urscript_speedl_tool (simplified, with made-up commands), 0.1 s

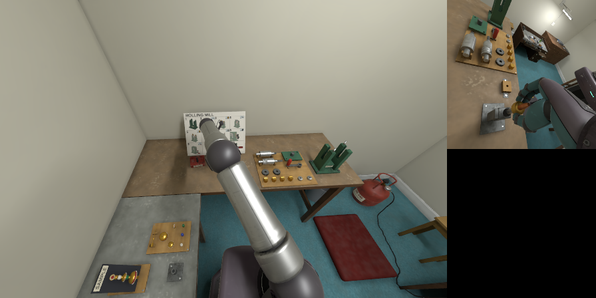R 27 654 563, 0 100 0, 89 0 -46, 22, tips 15 28 124, 24 65 125, 6 64 125, -10 42 56, -22 42 51. Base. Camera 1612, 0 71 70, 100 0 0

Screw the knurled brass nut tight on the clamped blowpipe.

speedl(in_tool([0.000, 0.000, 0.000, -0.01, 0.02, -0.50]), a=5)
rq_move(192)
set_thumb([0.003, -0.033, 0.000])
set_index([0.000, 0.021, 0.001])
set_middle([-0.002, 0.022, 0.002])
set_ring([0.000, 0.000, 0.000])
set_little([0.000, 0.000, 0.000])
set_base([0.000, 0.000, 0.00])
